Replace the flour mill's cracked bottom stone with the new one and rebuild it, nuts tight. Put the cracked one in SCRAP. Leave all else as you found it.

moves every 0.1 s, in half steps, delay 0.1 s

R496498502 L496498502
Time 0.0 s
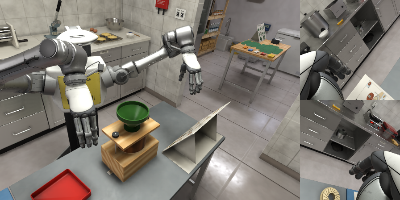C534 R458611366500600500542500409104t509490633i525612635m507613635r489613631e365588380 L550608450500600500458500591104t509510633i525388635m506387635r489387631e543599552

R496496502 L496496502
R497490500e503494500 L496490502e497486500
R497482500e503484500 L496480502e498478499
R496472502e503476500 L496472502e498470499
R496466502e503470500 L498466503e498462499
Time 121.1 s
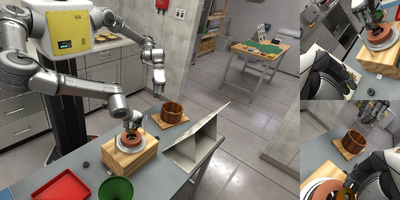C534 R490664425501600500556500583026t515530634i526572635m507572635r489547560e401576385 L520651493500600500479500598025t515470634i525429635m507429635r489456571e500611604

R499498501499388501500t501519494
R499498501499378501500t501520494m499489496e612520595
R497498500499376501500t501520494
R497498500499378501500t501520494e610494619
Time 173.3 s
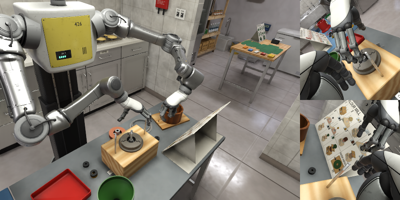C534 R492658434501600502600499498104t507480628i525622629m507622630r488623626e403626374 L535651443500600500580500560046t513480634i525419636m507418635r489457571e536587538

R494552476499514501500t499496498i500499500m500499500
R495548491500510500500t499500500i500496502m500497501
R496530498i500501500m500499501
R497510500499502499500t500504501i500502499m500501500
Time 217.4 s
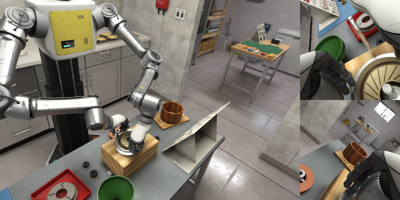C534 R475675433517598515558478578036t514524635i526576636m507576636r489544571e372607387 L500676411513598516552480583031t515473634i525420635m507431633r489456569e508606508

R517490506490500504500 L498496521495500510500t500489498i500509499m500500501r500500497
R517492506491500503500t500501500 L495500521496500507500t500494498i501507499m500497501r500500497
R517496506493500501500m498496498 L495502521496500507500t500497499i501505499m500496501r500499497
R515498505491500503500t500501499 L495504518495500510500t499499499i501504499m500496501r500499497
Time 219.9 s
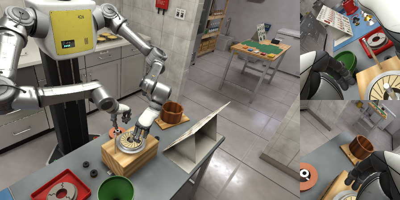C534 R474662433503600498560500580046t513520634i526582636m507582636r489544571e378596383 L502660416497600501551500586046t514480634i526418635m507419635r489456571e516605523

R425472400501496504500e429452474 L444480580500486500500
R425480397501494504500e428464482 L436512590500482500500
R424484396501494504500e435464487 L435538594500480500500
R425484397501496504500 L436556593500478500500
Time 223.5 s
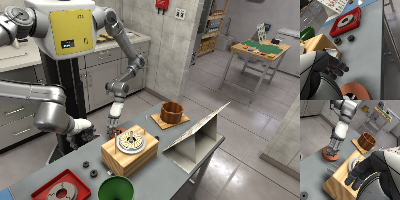C534 R442651388500600500555500584046t513520634i526582636m507582636r489544571e348578376 L461702471498600501514500599104t508517629i525381631m507381631r489381628e485642582

L520512484t499501500i500504502m500502501
L507504496t500483503i500513504m500507502
Lt500497500i500501500m500501500
Li500497499m500499500
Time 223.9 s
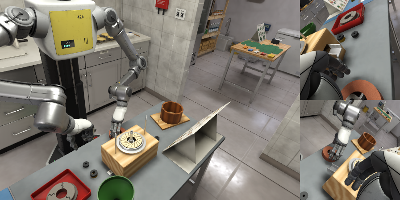C534 R442651388500600500555500584046t513520634i526582636m507582636r489544571e348578376 L465704468498600500514500599104t509509632i525390635m507386634r489383629e487642577

Lt499506499
hold
hold
hold
L500500503
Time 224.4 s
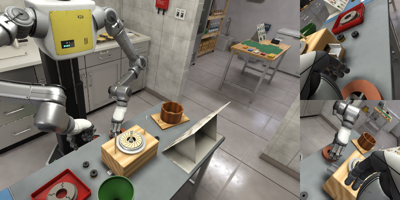C534 R442651388500600500555500584046t513520634i526582636m507582636r489544571e348578376 L465704468498600500514500599104t508514631i525384633m507384633r489383629e487642578

hold
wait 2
L499510501
L497522503
L497528503
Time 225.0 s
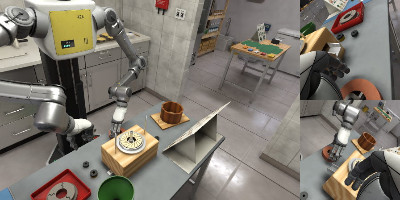C534 R442651388500600500555500584046t513520634i526582636m507582636r489544571e348578376 L465706468498600500514500599104t508514631i525384633m507384633r489383629e487642577

L500528503
L500522503
L499516501
L499508501
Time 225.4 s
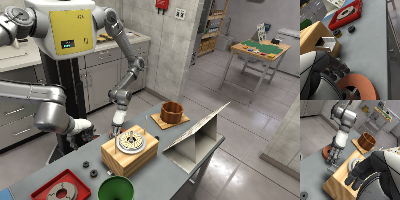C534 R442651388500600500555500584046t513520634i526582636m507582636r489544571e348578376 L465712468498600500514500599104t508514631i525384633m507384633r489383629e485644577

hold
hold
Lt500499501i500501501m500502501r500500501
Lt500496502i500505502m500505502r500504502
Lt501495502r500504502
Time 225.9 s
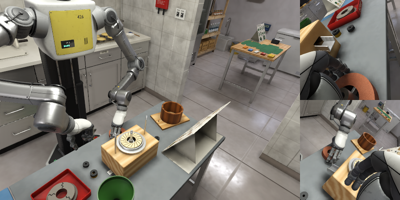C534 R442651388500600500555500584046t513520634i526582636m507582636r489544571e348578376 L464713468498600500514500599104t508513631i525384633m507385634r489383629e484644577

Lt501495502i500505502m500504501r500505502
Lt500501500m500504500r500504501
Li500505500m500505500r500504500
Li500504500m500501500r500505500
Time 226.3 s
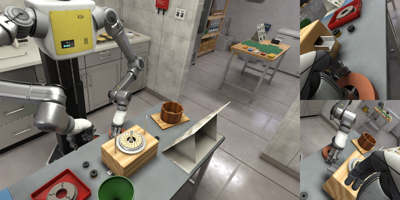C534 R442651388500600500555500584046t513520634i526582636m507582636r489544571e348578376 L464713468498600500514500599104t509512632i525390636m507390635r489389631e484644577

Li500503500r500505500
Li500504500r500505500
Lr500505500
L500500503t500497501i500499500m500501500r500503500
Lt500478505i500508502m500507501
Lt501458504i499519502m500512501r500505501
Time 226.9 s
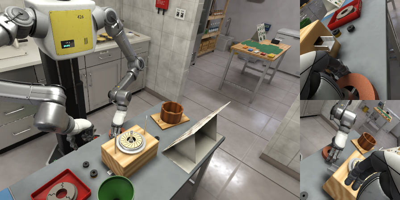C534 R442651388500600500555500584046t513520634i526582636m507582636r489544571e348578376 L464713468498600500514500599104t508513632i525395635m507390635r489396631e484644577

Lt502445501i499528501m500516500r500508501
Lt502447500m500517500r500509501
Lt501448500i498529500
Lt501449500
Lt501449500
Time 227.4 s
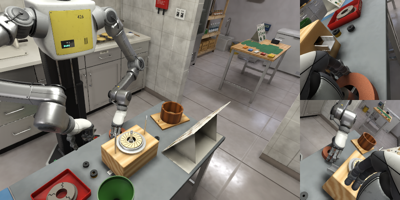C534 R442651388500600500555500584046t513520634i526582636m507582636r489544571e348578376 L464713468498600500514500599098t509508634i525397636m507391635r489395631e484644577

Lt501449500
L500496500t501449500
L500474500t501449500e517490498
L500446500t501449500e524484499
L500422500500498500500t501449500e525482501
L500410497500494500500t501449500e524484497
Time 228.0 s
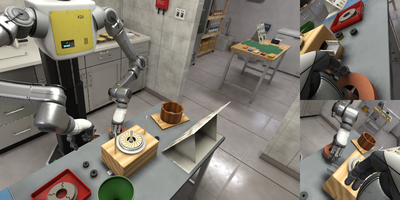C534 R442651388500600500555500584046t513520634i526582636m507582636r489544571e348578376 L465706468498600500514500599098t509508634i525396636m507391635r489395631e487643577

L503404492500492500500t501449500e526486489
L508402485500490500500t500449500e526486478
L513404476500490500500t500449500e529488467
L517406468500488500500t500449500e530488456
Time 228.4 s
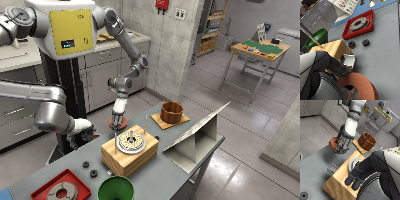C534 R442651388500600500555500584046t513520634i526582636m507582636r489544571e348578376 L466687466498600500507500600098t509508634i525396636m507391635r489395631e491640576

L521410461500486500500t500450500e530488444
L525414454500486500500t500450500m500518500
L527420447500486500500t500450500
L531426443500486500500t500450500
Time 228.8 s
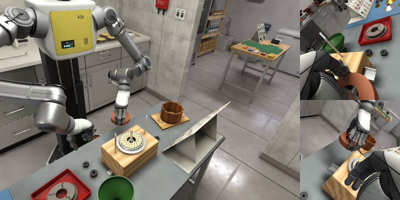C534 R442651388500600500555500584046t513520634i526582636m507582636r489544571e348578376 L471669457498600500497500600098t509508634i525396636m507391635r489395631e497637566

L534432437499486499500t500450500
L537438435500488497500t500450500
L539446430499488499500t500450500r501509501
L539454428499488499500t500450500
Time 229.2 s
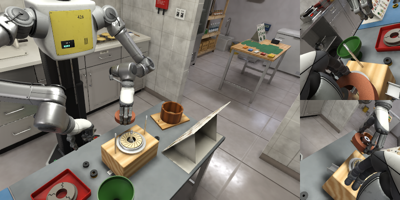C534 R442651388500600500555500584046t513520634i526582636m507582636r489544571e347578376 L478656443498600500488499599098t509508634i525397636m507391635r489395631e501634550

L539466428499490499500t500450500
L538478432499492499500t500450500
L530504450499492499500t499450500
L519524471t499450500
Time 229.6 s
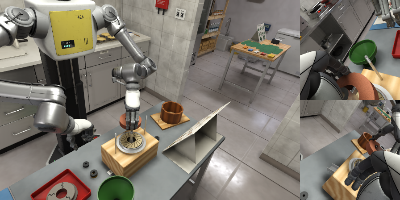C534 R442651388500600500555500584046t513520634i526582636m507582636r489544571e347578376 L487651427498600500481499598098t509508634i526396636m507391635r489395632e503629535

L507532490t499450500
L501526501t499450500
L500514506t499450500
Lt499450500
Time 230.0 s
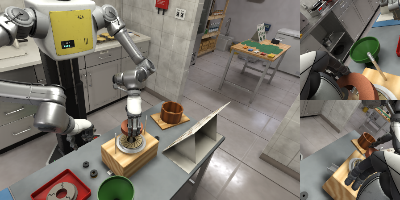C534 R442651388500600500555500584046t513520634i526582636m507582636r489544571e347578376 L488658424498600500479500598098t509508634i526397636m507391635r489395632e501630533

L500498503t499450500
Lt499450500
Lt499450500
L498500504t499451500
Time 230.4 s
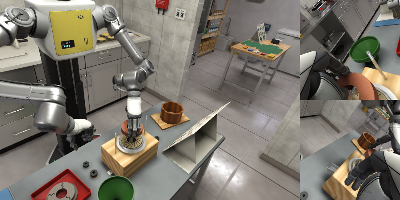C534 R442651388500600500555500584046t513520634i526582636m507582636r489544571e347578376 L488659424498600500479500598098t509508634i526397636m507391635r489395632e501630534

L498504504t499451500
L498506504500500497500t499451500
L497506503t499450500i497528500
L497506503t499450500m500517500
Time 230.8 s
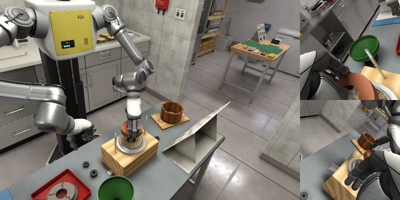C534 R442651388500600500555500584046t513520634i526582636m507582636r489544571e347578376 L488660425499600500479500598098t509508634i526397636m507391635r489396632e500631534

L498506504499500499500t499450500
L498508504t499450500
L500508503t499450500
L500508503t499450500
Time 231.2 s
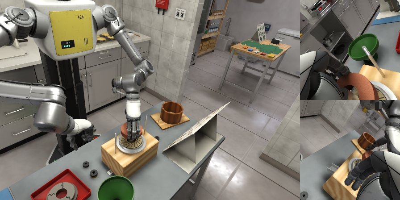C534 R442651388500600500555500584046t513520634i526582636m507582636r489544571e347578376 L488663425500600499479501598098t509508634i525397636m507391635r489396632e499632535

L500506503t499451500
L500508503t499451500
L500506503t499451500
L498506504t499450500
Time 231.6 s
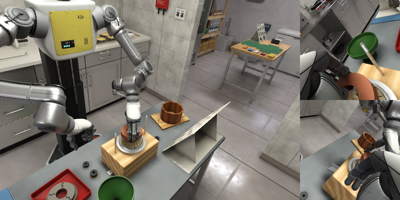C534 R442651388500600500555500584046t513520634i526582636m507582636r489544571e347578376 L488665425500600500479500598098t509508634i525397636m507392635r489396632e499633535

L498506504t499450500
L500508503t499451500
L500506503t499451500
L500506503t499451500
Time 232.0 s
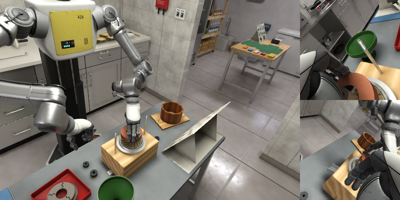C534 R442651388500600500555500584046t513520634i526582636m507582636r489544571e347578376 L488668425500600499479501598098t509508634i525397636m507392635r489396632e498634536

L500506503t499451500
L500506503t499451500
L500506503t498451500
L498508504t498451500
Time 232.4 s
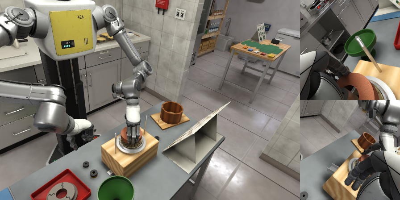C534 R442651388500600500555500584046t513520634i526582636m507582636r489544571e347578376 L488670425500600499479501598098t509508634i525397636m507392636r489396632e497634536

L498508504t498451500
L500508503t498451500
L500506503t498451500
L500506503t498451500
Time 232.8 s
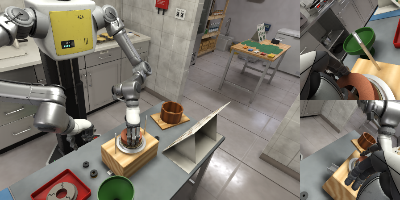C534 R442651388500600500555500584046t513520634i526582636m507582636r489544571e347578376 L488673425500600500479500598097t509508634i525397636m507392636r489396632e496635536

L500506503t498451500e503496497
L500506503t498451500
L500506503t498451500
L498506504t498451500
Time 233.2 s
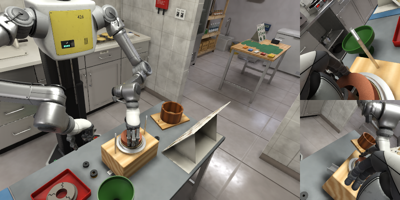C534 R442651388500600500555500584046t513520634i526582636m507582636r489544571e347578376 L488675425500600499479501598097t509508634i525397636m507392636r489396632e496635537

Lt498451500
Lt498451500
Lt498451500
Lt498451500
L500496503t498451500
Lt498451500
Lt498451500
Lt498451500
Lt498451500
Lt498451500
Lt498451500
Lt498451500i497528500
L500498503t497459502i497524501m500515500r500507501
R504516510 L500500503t498483502i499510501m500506500r500503500
